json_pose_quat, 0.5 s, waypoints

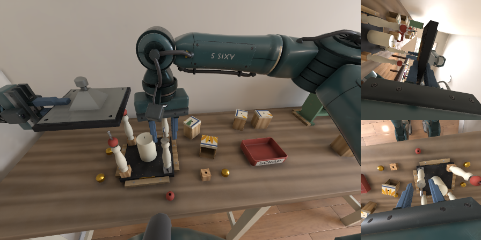R 387 -2 187, -1 1 -100, -11 99 1, 40. L 464 245 248, -1 -100 -1, 0 -1 100, 16. Base. Head -7 39. Camera 115 -10 457, 77 -9 -63, -12 -99 0
{"right": {"position": [0.387, -0.002, 0.187], "rotation": [0.004, 0.055, -0.998, -0.004], "gripper": 0.040}, "left": {"position": [0.464, 0.245, 0.248], "rotation": [0.704, 0.710, -0.002, -0.004], "gripper": 0.016}, "base": [0.000, 0.000, 0.000], "head": [-0.122, 0.680]}

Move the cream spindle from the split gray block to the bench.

{"right": {"position": [0.393, -0.001, 0.177], "rotation": [0.002, 0.058, -0.998, 0.000], "gripper": 0.037}, "left": {"position": [0.463, 0.245, 0.250], "rotation": [0.707, 0.707, -0.001, -0.001], "gripper": 0.012}, "head": [-0.120, 0.680]}
